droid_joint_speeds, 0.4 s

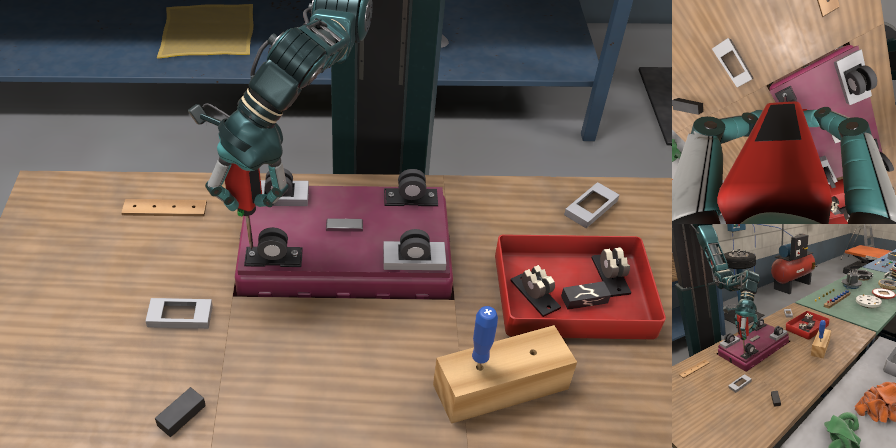R joints 1 32 83 -30 -84 -143, 595 -75 196, 0 -8 -100, -71 70 -5, 32, tips 0 -30 151, 25 14 150, -12 7 147. Torso joints 837. Base. Camera 1474 277 1096, -68 -17 -72, -23 97 -1

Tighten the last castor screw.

[0.00, 0.01, 0.02, 0.00, -0.02, -0.01, 0.78, 0.000, 0.000, 0.000, 0.000, 0.000, 0.000, 0.000, 0.000, 0.000, 0.000, 0.000, 0.000, 0.000]
